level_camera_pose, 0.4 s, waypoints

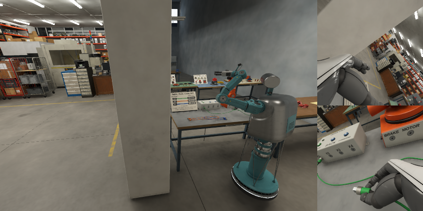R 1082 764 1760, -84 50 -22, -1 40 92, 4, tips 16 33 124, 16 60 125, 7 45 62. L 650 185 1424, -6 -6 100, 98 -18 5, 96, tips 15 12 123, 21 -106 124, 4 -106 125. Base. Camera 850, -1 36 93, 100 2 0
R770691690416550478499540592004t500500500i500500500m500500500 L663546606494494600598482505096t500500500i500500500m500500500 B500500500

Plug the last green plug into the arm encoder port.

R779688697411544487518559578000t502513496i502488496
